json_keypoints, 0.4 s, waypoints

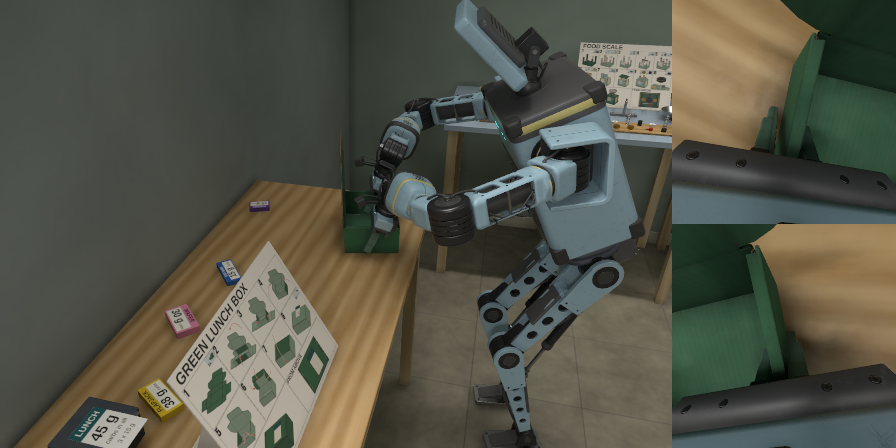R 526 -111 24, 37 1 -93, 2 -100 0, 9. L 526 123 25, 38 0 -93, 1 -100 0, 17. Base. Camera 550 1523 904, 4 -87 -50, -100 -4 -2
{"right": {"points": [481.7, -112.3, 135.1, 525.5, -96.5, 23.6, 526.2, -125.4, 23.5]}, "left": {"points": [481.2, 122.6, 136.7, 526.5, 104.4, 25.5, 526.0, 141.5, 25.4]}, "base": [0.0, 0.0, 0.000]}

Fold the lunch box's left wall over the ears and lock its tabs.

{"right": {"points": [481.6, -113.1, 127.2, 526.8, -101.4, 16.2, 527.5, -121.5, 16.2]}, "left": {"points": [483.0, 126.4, 124.2, 528.4, 110.0, 12.9, 527.8, 145.7, 13.2]}, "base": [0.0, -0.1, 0.000]}
